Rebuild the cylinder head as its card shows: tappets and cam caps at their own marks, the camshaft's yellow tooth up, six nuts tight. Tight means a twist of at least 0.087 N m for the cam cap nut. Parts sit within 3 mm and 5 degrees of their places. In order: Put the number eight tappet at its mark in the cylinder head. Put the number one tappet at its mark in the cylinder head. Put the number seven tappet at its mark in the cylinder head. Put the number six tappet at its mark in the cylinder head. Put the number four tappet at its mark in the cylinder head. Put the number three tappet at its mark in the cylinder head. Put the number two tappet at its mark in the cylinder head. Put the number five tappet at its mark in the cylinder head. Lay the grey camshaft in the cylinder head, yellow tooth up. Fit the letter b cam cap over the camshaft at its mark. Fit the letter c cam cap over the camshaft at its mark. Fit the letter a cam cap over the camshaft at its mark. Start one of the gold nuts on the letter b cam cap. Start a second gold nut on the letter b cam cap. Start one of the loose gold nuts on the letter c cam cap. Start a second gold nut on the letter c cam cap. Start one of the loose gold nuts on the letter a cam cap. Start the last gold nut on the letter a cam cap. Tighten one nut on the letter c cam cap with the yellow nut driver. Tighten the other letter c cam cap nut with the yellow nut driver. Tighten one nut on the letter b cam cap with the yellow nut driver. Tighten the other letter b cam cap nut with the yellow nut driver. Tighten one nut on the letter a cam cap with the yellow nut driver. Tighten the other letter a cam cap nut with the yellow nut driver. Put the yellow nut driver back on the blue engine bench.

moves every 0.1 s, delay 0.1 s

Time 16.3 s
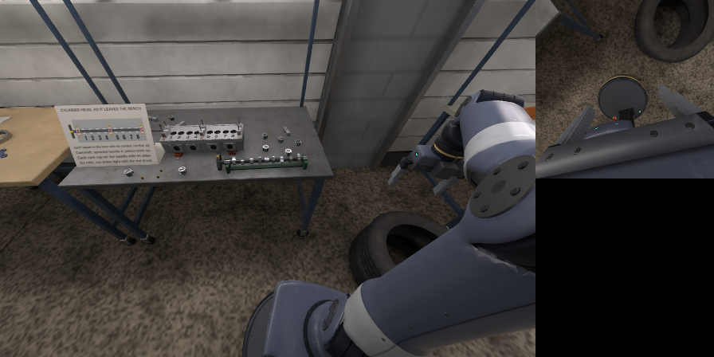C548 R607602334500600500597500477110e557528267 E514548

hold
R500497499
R500492499e500492500
R500484500e500483500
R500478500e500478500
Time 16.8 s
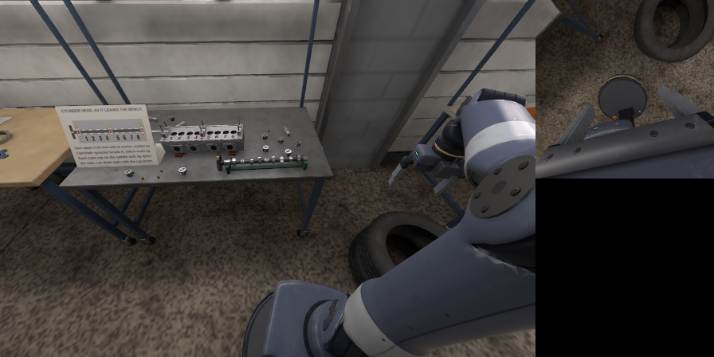C548 R607602334500600500597500477110e557528267 E514548

R500474500e500478499
R500474499e500479499
R500478499e500480500
R500480500e500480500
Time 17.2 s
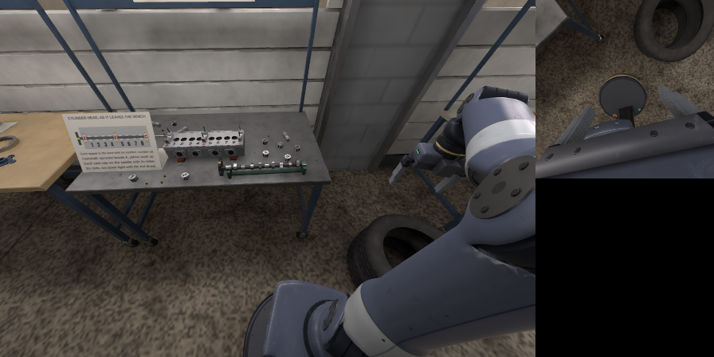C548 R606600334500600500597500477110e557529267 E514548

R500480500e500480500
R500480499e500480500
R500479499e500479500
R500480499e500479500
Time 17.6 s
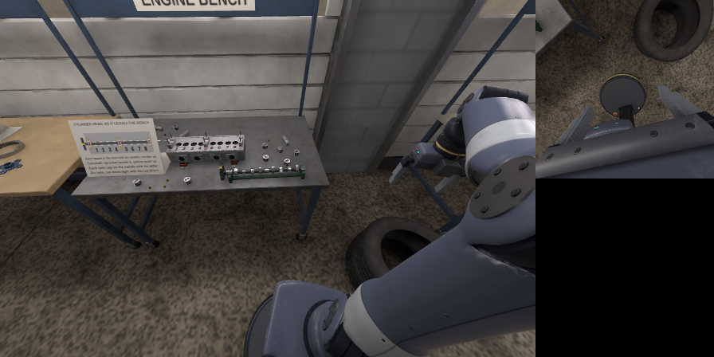C548 R606601334500600500597500477110e557528267 E514548

R500485500e501479501
R500493500e501487501
hold
hold
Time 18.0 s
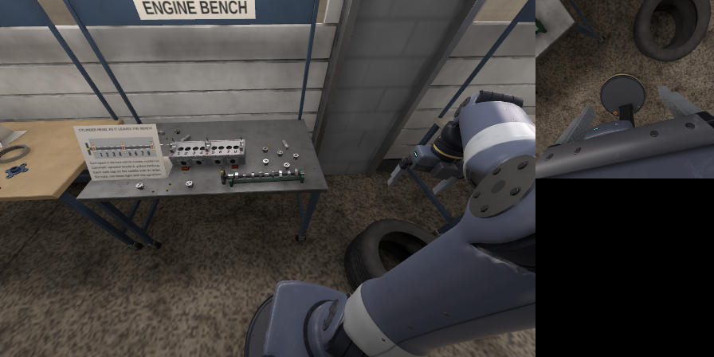C548 R606603334500600500597500477110e557528267 E514548

hold
hold
hold
B502503501
B506508504
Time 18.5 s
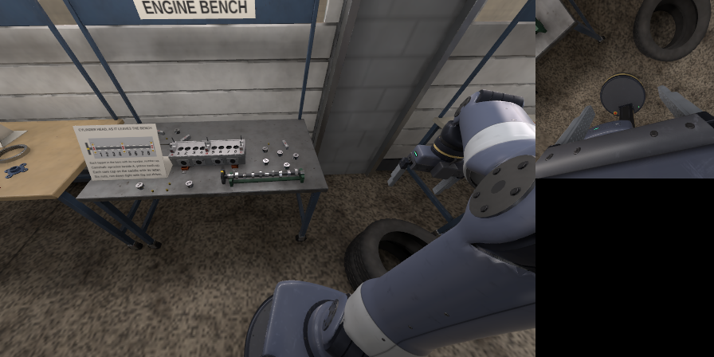C548 R606602334500600500597500477110e557528267 E514548

B511515507
B517523510
B521529512
B525535515
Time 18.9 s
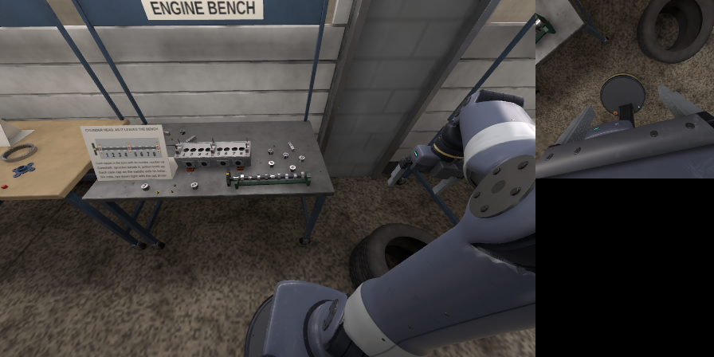C548 R606602334500600500597500477110e558528266 E514548

B529540518
B533545520
B535549522
B537553523
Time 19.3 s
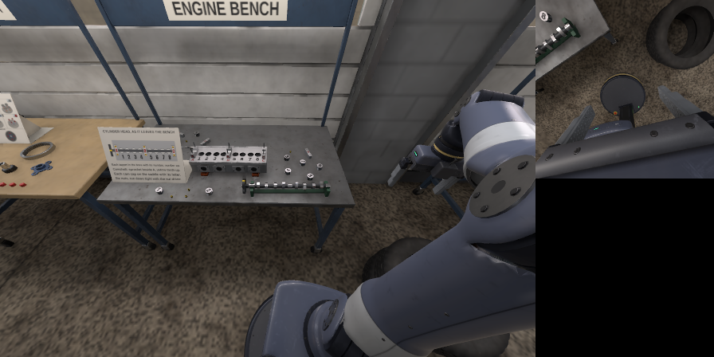C548 R606602334500600500597500477110e557528267 E514548

B539555524
B540556525
B541557526
B541557525
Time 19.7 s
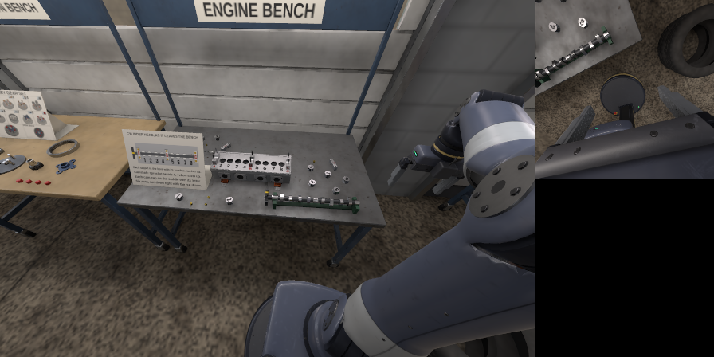C548 R606602334500600500597500477110e557528267 E514548

B541557525
B539555524
B537552523
B534548521
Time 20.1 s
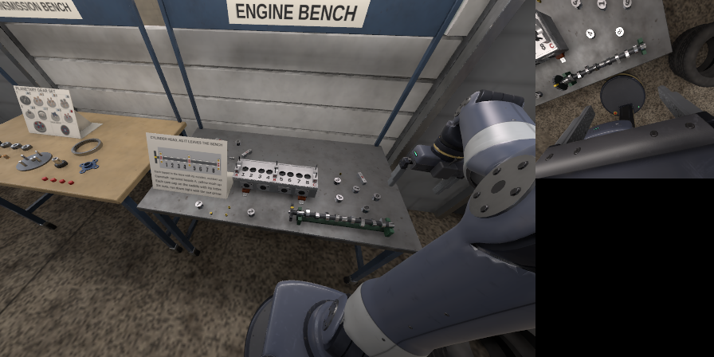C548 R606602334500600500597500477110e558528267 E514548

B530542519
B527537517
B523532514
B519525511
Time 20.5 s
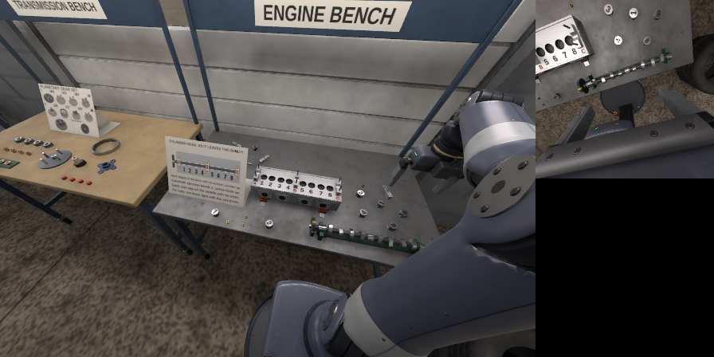C549 R607602334500600500597500477110e559528265 E514548

R501499498 B514519508
B508511505
hold
hold
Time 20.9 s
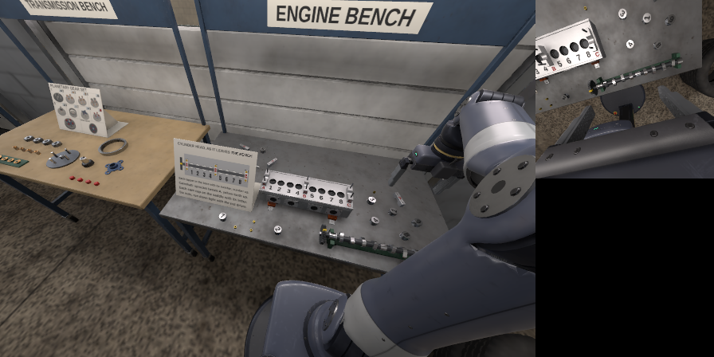C549 R607602334500600500597500477110e558528266 E514548

hold
hold
hold
R511511500500507500460
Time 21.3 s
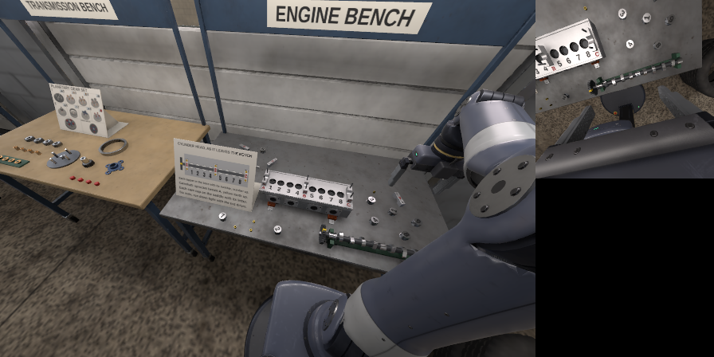C548 R606602334500600500597500477110e557528267 E514548

R522524501500514500460
R531534502500519500460
R534537502500522500460
R536539501500523500463
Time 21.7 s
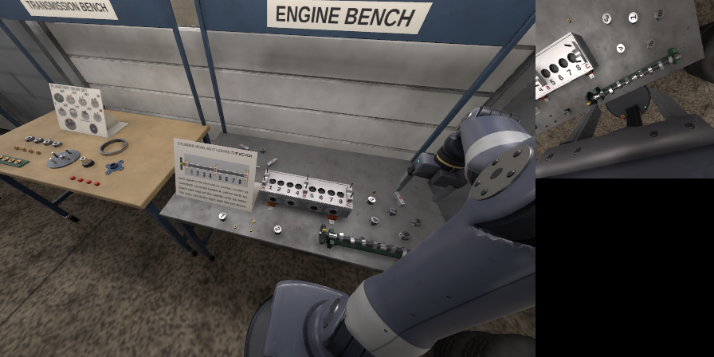C548 R618615335500600500588500452078e566531274 E514548

R535538501500522499500
R536539502500523499500
R535539502501523499500
R534539502501522499500
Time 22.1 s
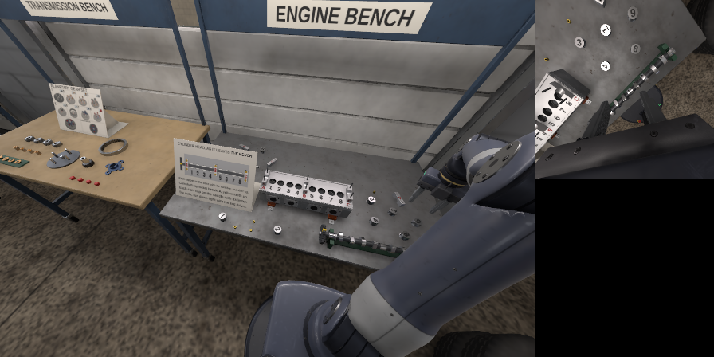C548 R634632336500600500566500425050e579538283 E514548

R532540501500521500500
R530543502500519500500
R527546502500517499500
R521546501500514499500
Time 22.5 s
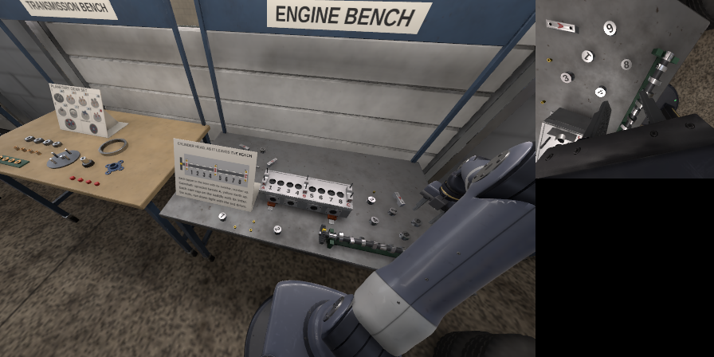C548 R647651337499600499542500409050e592548290 E514548

R517548500501511499500
R513550500501509499500
R509550500500507499500
R505543500
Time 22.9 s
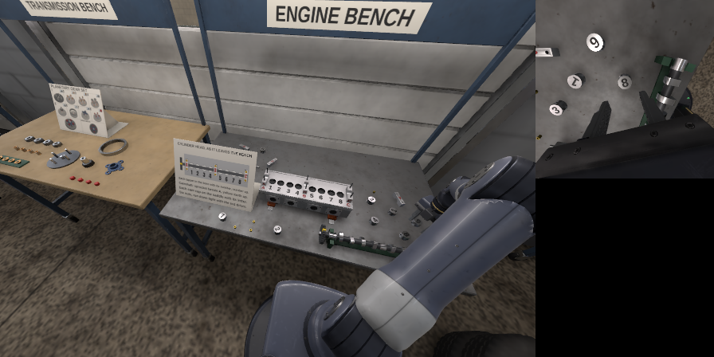C548 R653673337500600499529500404050e602560296 E514548

R502533500
R501518499501500500500
R500506499
hold
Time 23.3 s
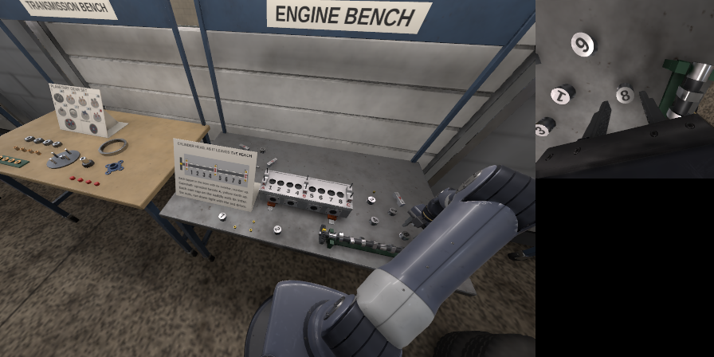C548 R654682337500600500528500404050e605566298 E514548

hold
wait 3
R499499499
R498498499
hold
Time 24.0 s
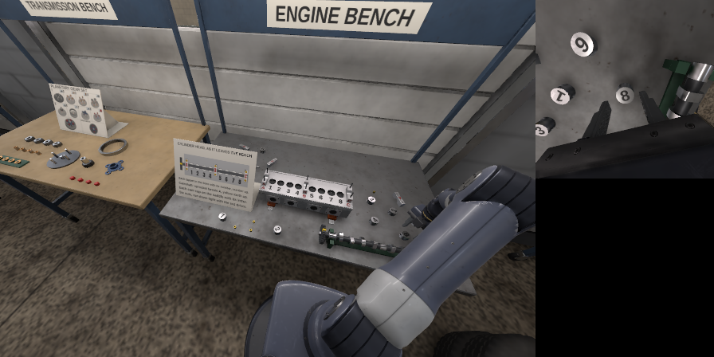C548 R653682337500600500528500404050e605566298 E514548

hold
hold
R500508499
R501516499
R501518499
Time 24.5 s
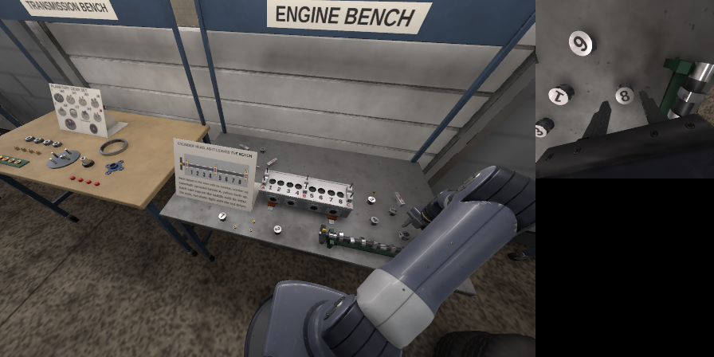C548 R653685337500600500528500404050e606566299 E514548

R500514500
R499508499
R499503499
hold
